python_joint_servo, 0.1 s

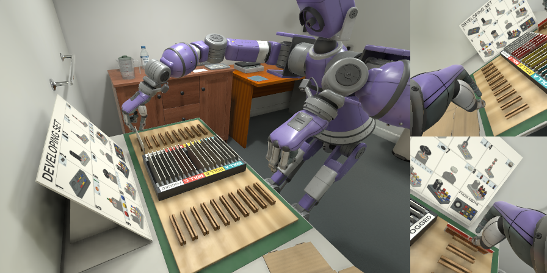R joints 127 27 -112 54 88 -47 33, 738 -209 950, 0 0 -100, 100 0 0, 2, tips 15 34 125, 16 59 125, 6 43 74, -10 40 66. L joints 127 73 -86 124 69 -75 54, 494 259 1025, 0 0 -100, -100 0 0, 2, tips 15 -35 125, 16 -60 126, 6 -43 74, -10 -41 66. Torso joints 395. Base. Camera 824 536 1348, -38 -76 -52, -90 44 0
right.servo_j([2.220, 0.478, -1.956, 0.939, 1.529, -0.815, 0.570])
right.gripper.move(0.002)
right.move_thumb(0.015, 0.034, 0.125)
right.move_index(0.016, 0.059, 0.125)
right.move_middle(0.006, 0.043, 0.074)
right.move_ring(-0.010, 0.040, 0.066)
left.servo_j([2.213, 1.268, -1.501, 2.166, 1.205, -1.313, 0.944])
left.gripper.move(0.002)
left.move_thumb(0.015, -0.035, 0.125)
left.move_index(0.016, -0.060, 0.126)
left.move_middle(0.006, -0.043, 0.074)
left.move_ring(-0.010, -0.041, 0.066)
torso.move(0.395)
base.move(0.000, 0.000, 0.000)

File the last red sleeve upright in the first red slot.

right.servo_j([2.196, 0.476, -1.958, 0.937, 1.513, -0.795, 0.581])
right.move_index(0.016, 0.058, 0.125)
left.move_index(0.016, -0.059, 0.126)
left.move_ring(-0.010, -0.041, 0.065)
